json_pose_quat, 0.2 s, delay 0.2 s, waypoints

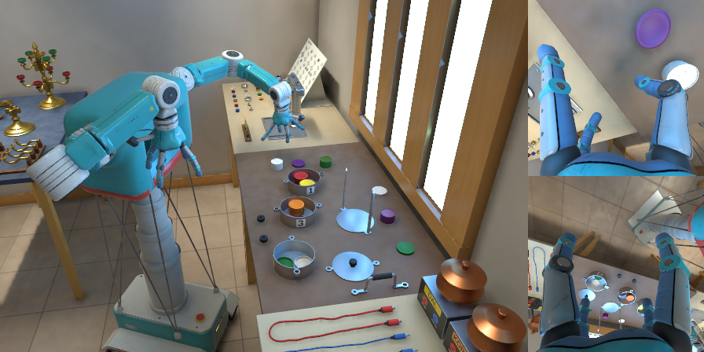R 315 -302 1162, 0 0 -100, 0 100 0, 126, tips 0 -73 123, 72 0 123, 0 72 123, -72 0 123. L 405 478 880, 2 15 -99, 59 -80 -11, 70, tips 0 42 123, 90 0 114, 0 -41 123, -95 0 110. Base. Camera 846 -1164 1761, -26 80 -54, 96 29 -3
{"right": {"position": [0.315, -0.302, 1.162], "rotation": [0.001, 0.000, -1.000, -0.002], "gripper": 0.126, "thumb": [0.000, -0.073, 0.123], "index": [0.072, 0.000, 0.123], "middle": [0.000, 0.072, 0.123], "ring": [-0.072, 0.000, 0.123]}, "left": {"position": [0.405, 0.478, 0.880], "rotation": [0.068, -0.947, -0.311, -0.034], "gripper": 0.070, "thumb": [0.000, 0.042, 0.123], "index": [0.090, 0.000, 0.114], "middle": [0.000, -0.041, 0.123], "ring": [-0.095, 0.000, 0.110]}, "base": [0.000, 0.000, 0.000]}

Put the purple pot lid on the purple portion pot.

{"right": {"position": [0.315, -0.301, 1.162], "rotation": [0.001, 0.000, -1.000, 0.000]}, "left": {"position": [0.409, 0.475, 0.879], "rotation": [0.066, -0.943, -0.323, -0.032], "thumb": [0.000, 0.041, 0.123], "index": [0.094, 0.000, 0.110], "middle": [0.000, -0.042, 0.123], "ring": [-0.096, 0.000, 0.108]}, "base": [0.002, 0.000, 0.001]}
